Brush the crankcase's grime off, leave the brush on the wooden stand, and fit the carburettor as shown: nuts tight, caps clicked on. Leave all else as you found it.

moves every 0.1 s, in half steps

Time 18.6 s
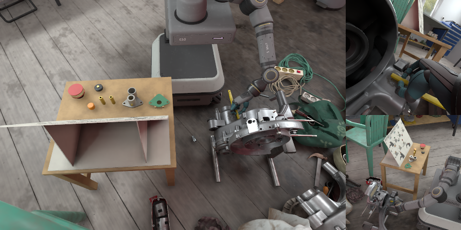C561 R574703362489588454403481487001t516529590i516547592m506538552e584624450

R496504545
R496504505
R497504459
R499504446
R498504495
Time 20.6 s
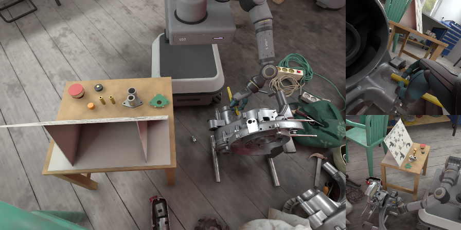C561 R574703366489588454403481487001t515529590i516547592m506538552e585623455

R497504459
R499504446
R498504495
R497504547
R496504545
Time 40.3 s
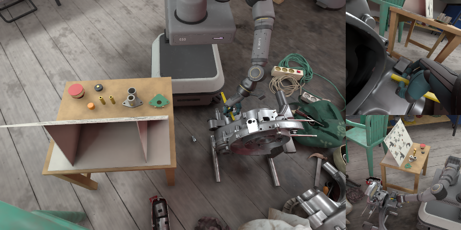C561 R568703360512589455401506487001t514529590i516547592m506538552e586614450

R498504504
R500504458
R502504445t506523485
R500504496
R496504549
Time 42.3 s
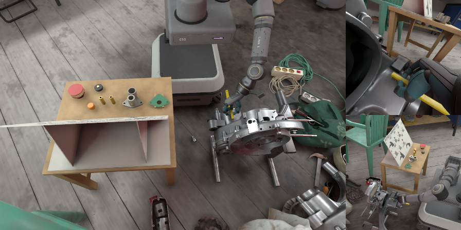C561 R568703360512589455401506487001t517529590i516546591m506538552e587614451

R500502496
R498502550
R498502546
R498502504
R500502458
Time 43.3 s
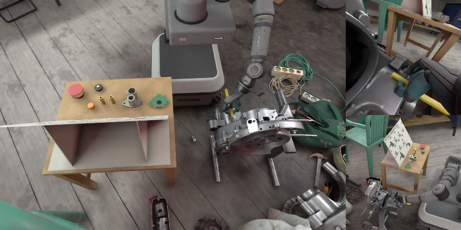C561 R568703363512589455401506487001t517529590i516546591m506538552e587613452

R500500458
R502502445
R500502496e498510504
R498502546e504500546
R498502537e504500533
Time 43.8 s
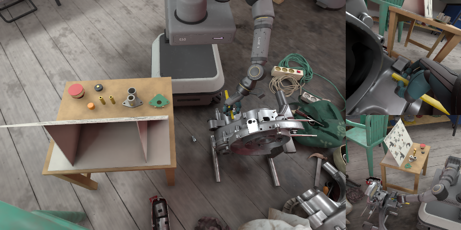C561 R568703362512588455401506487001t516529590i516546592m506538552e586615450

R498502504
R499502460
R501502447
R500502496
R498502550
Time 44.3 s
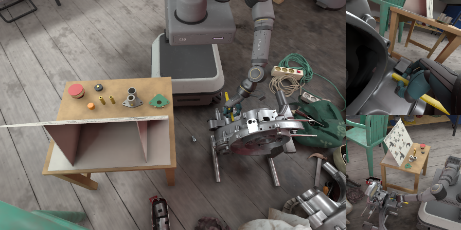C561 R568703358512589455401506487001t516529590i516546592m506538552e586615448

R498502546
R498502504
R500502458
R502502445
R500502496
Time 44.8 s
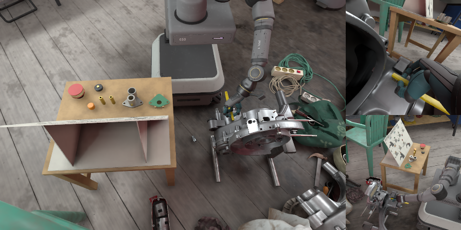C561 R568703358512589455401506487001t516529590i516547592m506538552e586615449

R498502550
R498502546
R498502504
R500502458
R502502445
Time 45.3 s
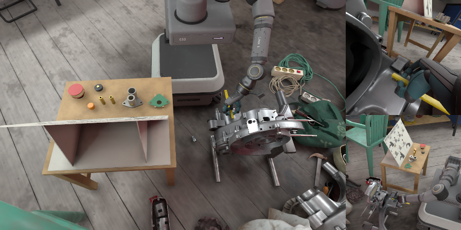C561 R568703359512589455401506487001t516529590i516546592m506538552e587614451

R500502496
R498502550
R498502546
R499502506
R498502466
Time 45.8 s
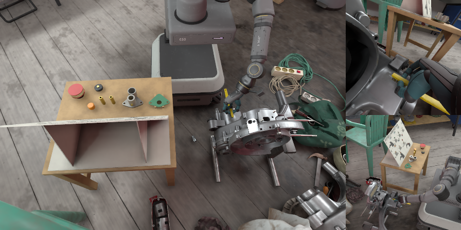C561 R568703362512589455401506487001t516529590i516546592m506538552e587614452

R500502458
R499502506
R498502556
R498502550
R499502506e499510511
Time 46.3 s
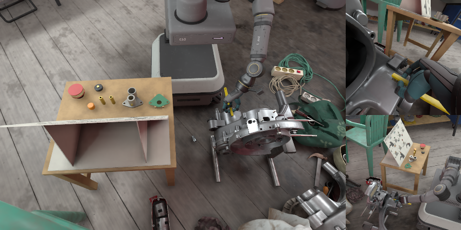C561 R568703365512588455401507486001t516529590i516546592m506538552e587613453

R500502462e494518475
R500502449e493516459
R501502498e499504502
R497502552e504492542
R497502547e504494537
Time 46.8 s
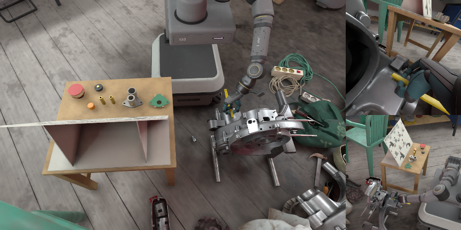C561 R568703364512588455401506487001t516529590i516547592m506538552e587615452

R497502505e500502504
R499502460e496510463
R502502445
R500502496
R498502550
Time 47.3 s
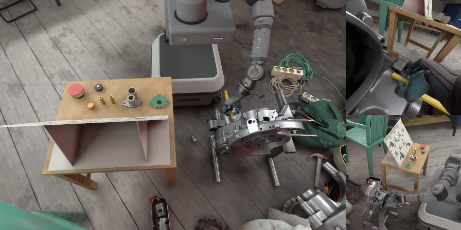C561 R568703361512589455401506487001t516529590i516547592m506538552e586615450

R498502546
R500502504
R500502458
R502502445
R500502496
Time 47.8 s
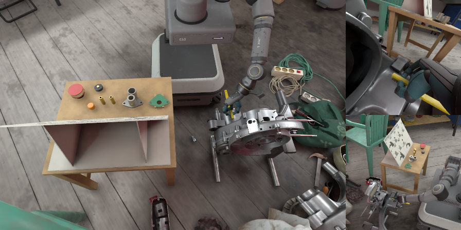C561 R568703360512589455401506487001t516529590i516547592m506538552e586615451

R498502550
R498502546
R498500508
R495482482502498501500
R489460481503494504500
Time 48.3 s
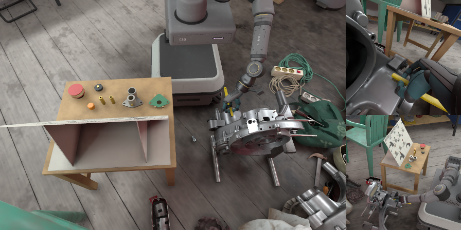C561 R568702363512589455401506486001t516529590i516546592m506538552e587613453

R473436492504486506500
R461426499506478510500
R456432504506476512500
R461444503506480510500
R474464503506486507500
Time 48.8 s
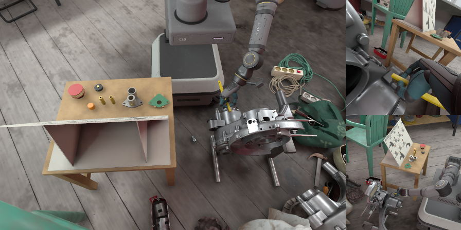C561 R561690363512591460404501473001t516529590i516546592m506538552e588602454

hold
R493492501
hold
hold
hold
R518518495496508503500
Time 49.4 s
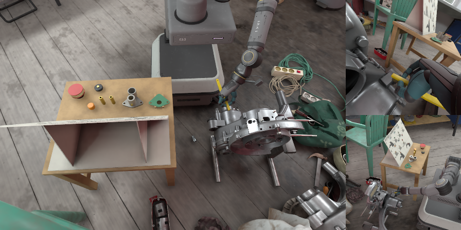C561 R560688364512592462404500471001t516529590i516546592m506538552e588599453

R538540489493514506500
R558560485491520509500
R565570484490524511500
R554570488493520510500
R537560493495514506500
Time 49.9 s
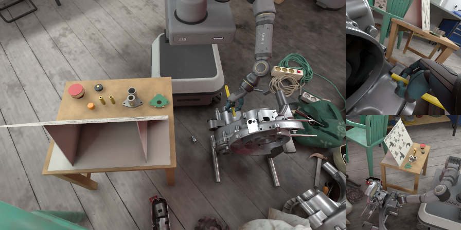C561 R569698361502590456402494483001t516529590i516546592m506538552e586616453

R517542497
hold
hold
hold
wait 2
R500504476
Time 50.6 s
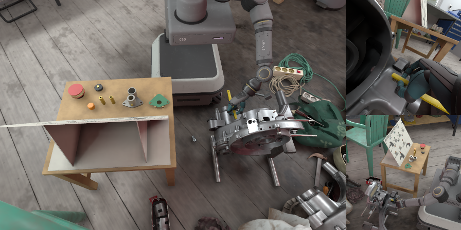C561 R572703360499589455401492487001t516529590i516547592m506538552e585621452

R502504463
R499504502
R497504552e505498551
R496504545e504500544
R497504505e498506508
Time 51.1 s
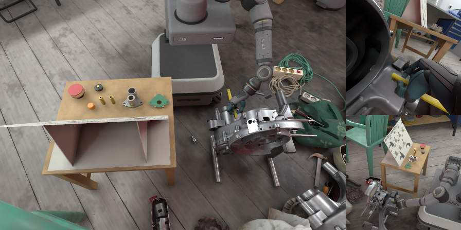C561 R572703363499589455401492486001t516529590i516546592m506538552e585621454

R497504459e493514459
R499504446e491512449
R498504495
R496502547
R497504539
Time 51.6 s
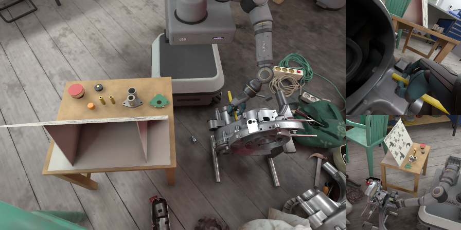C561 R572703360499589455401492487001t516529590i516546591m506538552e585622452

R496504503
R499504460
R499502446
R498504495
R495502548
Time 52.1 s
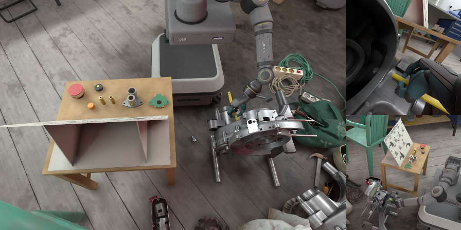C561 R572703358499589455401492487001t516529590i516546591m506538552e584622449

R496504545
R498502504
R500502458
R500502445
R498502495
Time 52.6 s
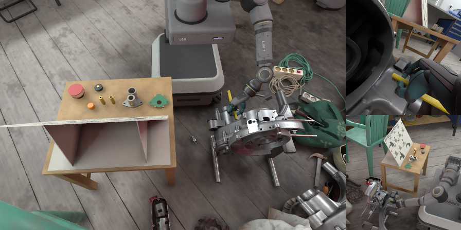C561 R572703359499589455401492487001t516529590i516546591m506538552e585622450

R496502547
R497502539
R498502504
R499502460e492516465
R499502446
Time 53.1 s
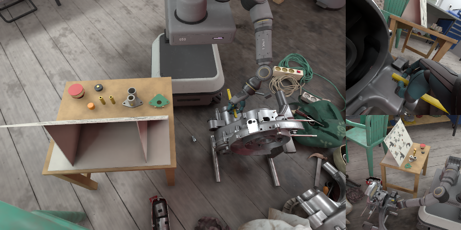C561 R572703361499589455401492487001t516529590i516546591m506538552e585621452

R498502495
R496502549
R496504545
R498502504
R497502459
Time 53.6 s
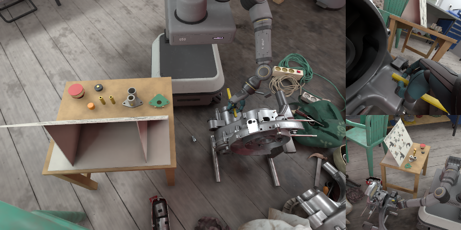C561 R572703363499589455401492486001t516529590i516546591m506538552e585622454

R499502446
R498502495
R496502549
R496502545
R498502504
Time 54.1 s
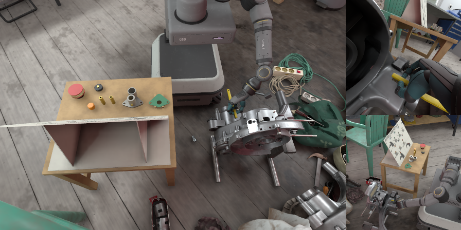C561 R572703363499589455401492486001t516529590i516546591m506538552e585621454

R500502458
R500502445
R498502495
R495502548
R495504542
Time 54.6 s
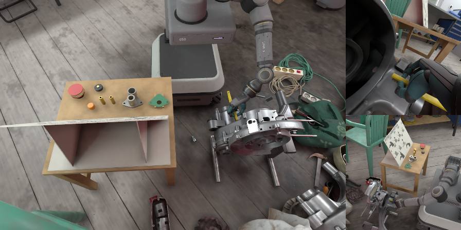C561 R572703360499589455401492487001t515529590i516546592m506538552e585622451

R498502504
R494502457503500495500e495508464
R490502442503500488500e495500451
R485502490503500484500
R481504544501500483500
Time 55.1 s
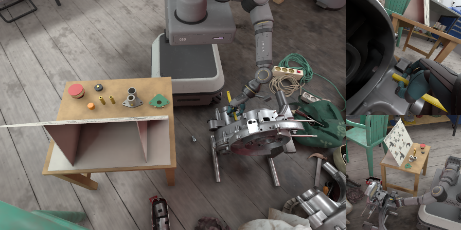C561 R571703358503590456401497487001t515528590i516546591m506538552e585620450

R478504536501500483500
R481504502501500485500
R488504459
R492504447503500495500
R495504496
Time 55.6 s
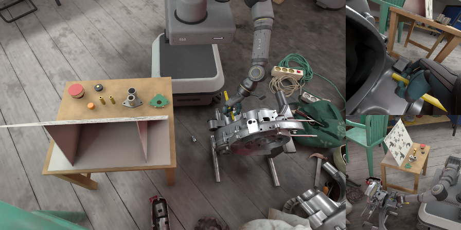C561 R569703358511589456401505487001t516529590i516546591m506538552e586616449

R496504549
R496504545
R500504504
R500502458
R500502445503500499500
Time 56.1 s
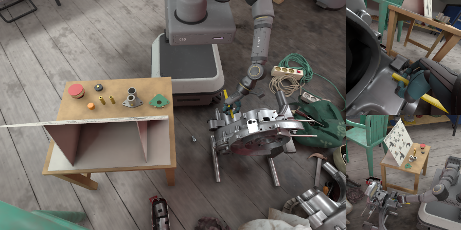C561 R568703360511589456401506487001t516529590i516546591m506538552e586615450

R501502494
R497502547
R497504543
R498504504502500501500
R499504460
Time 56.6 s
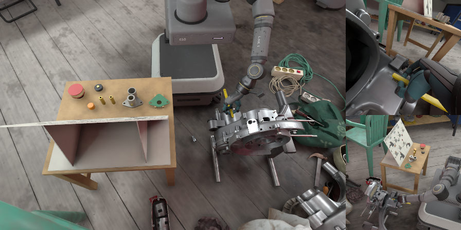C561 R568703362511590457401506487001t515529590i516546591m506538552e587614451

R501502447
R500502496
R499502548
R498504546
R498504504502500501500
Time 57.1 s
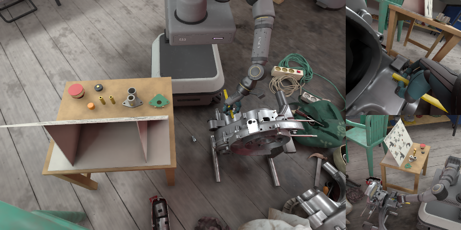C561 R568703362511590457401506487001t515529590i516546591m506538552e587614451

R500502458
R502502445504500500500
R500504496e498506495
R499504548
R498502546
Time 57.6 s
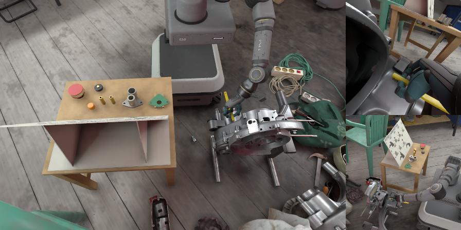C561 R568703359511590459401506487001t516529590i516546591m506538552e586615448

R499502506
R499504460
R499504446
R498504495
R497504547502498501500
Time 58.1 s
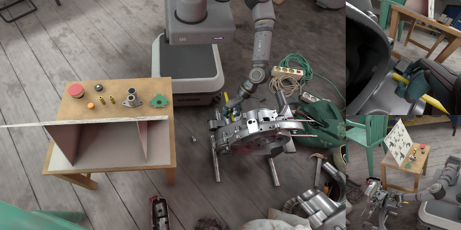C561 R568703357511591459401506487001t516529590i516546591m506538552e586615446

R498502546
R500502509
R500502482
hold
hold
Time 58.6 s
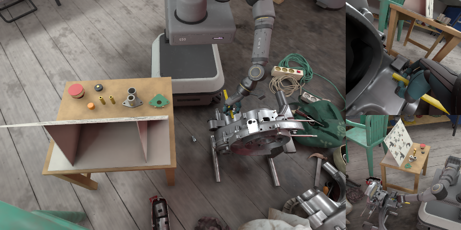C561 R568703361511591460401506487001t516529590i516546591m506538552e586614449

hold
hold
R498504472500500496500
R493504459502500492500
R492504498502500492500
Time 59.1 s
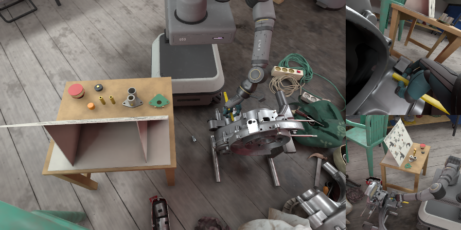C561 R568703357513591460401508487001t516529590i516546591m506538552e586614446

R492504549
R496504545
R497504505
R499502460
R501502447
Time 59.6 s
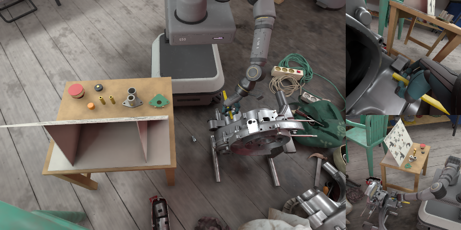C561 R567703359514591460401509487001t516529590i516546591m506538552e586612447

R500504496
R500504547
R497504543
R500504504e500506504
R499504460e492518470
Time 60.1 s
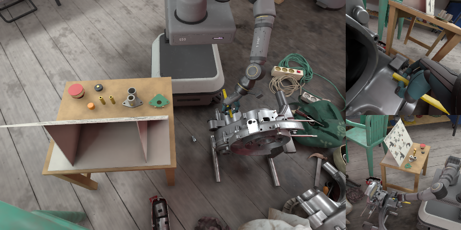C561 R567703361514591460401509487001t515529590i516546591m506538552e587612448

R501504447503500499500
R501504494
R499504548
R499504544
R499504506
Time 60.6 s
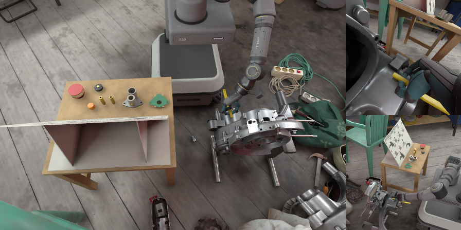C561 R567703362515591460401510487001t516529590i516546591m506538552e587612448

R499504460502500501500
R501504447
R501504494
R499504548
R498504546
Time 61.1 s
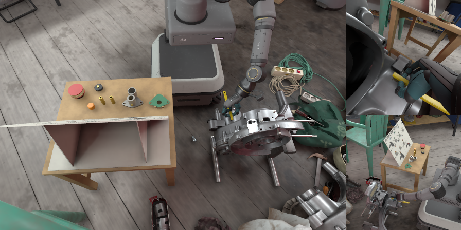C561 R567703361514591461401510487001t516529590i516546591m506538552e586612446

R499504506
R499504460
R501504447
R501504494
R499504548
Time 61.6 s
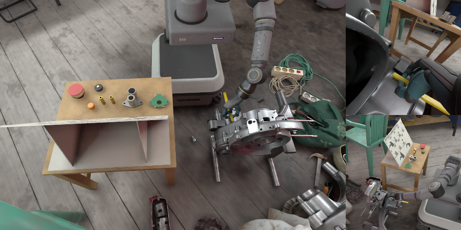C561 R567703358514591461401510487001t516529590i516546591m506538552e586613444

R499504544
R500504504
R499504460502500501500e491518472
R501504447
R500504496
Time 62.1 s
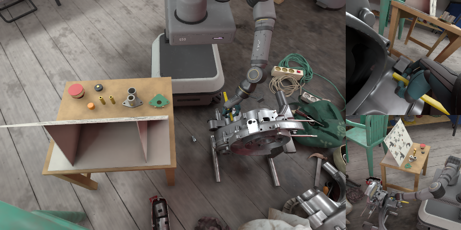C561 R567703357514591461401509487001t516529590i516546591m506538552e586613445

R499504548
R499504544
R500504504
R501504461
R501504447
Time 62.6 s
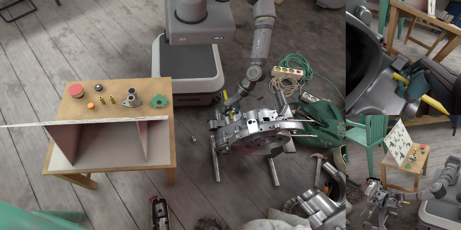C561 R567703360514591461401509487001t516529590i516546591m506538552e586612447

R500504496
R499504548
R499504544
R500504504
R499504460503500499500
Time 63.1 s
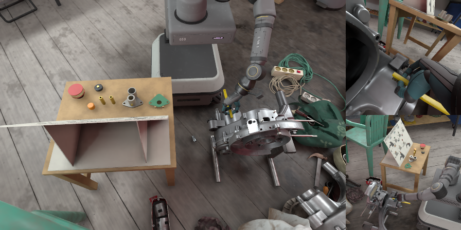C561 R567703361514591461401509487001t516529590i516546591m506538552e587612448

R499502446
R500502496
R499502548
R499504544
R500502504
